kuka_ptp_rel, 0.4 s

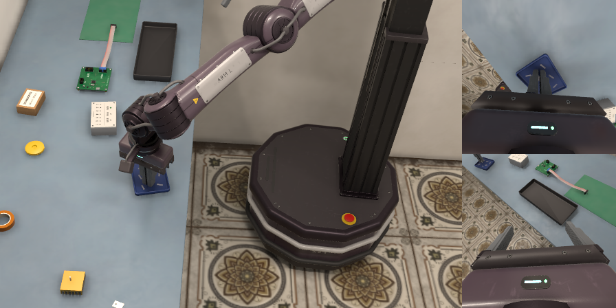R joints -4 11 -11 124 -68 -49 -136, 430 -4 133, 45 60 -66, 77 -63 -4, 110. L joints 58 46 -7 9 -71 -57 -83, 498 595 22, -2 -7 -100, 93 -36 0, 3. Torso joints 752. Camera 297 1601 1187, 1 -69 -72, -99 -9 7

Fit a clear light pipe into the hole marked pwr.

L: PTP_REL {A1 -1.85, A2 0.52, A3 -1.45, A4 4.43, A5 -3.44, A6 1.49, A7 2.36}
L: GRIP(0.5)
